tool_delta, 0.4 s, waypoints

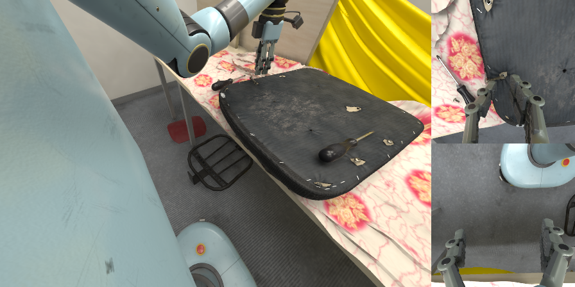R 253 361 -197, 0 100 0, -55 0 83, 104. L 160 243 539, 1 100 1, 20 1 -98, 22. Camera 1104, 0 78 62, 100 0 0

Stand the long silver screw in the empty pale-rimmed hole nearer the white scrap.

L498493504500500588500
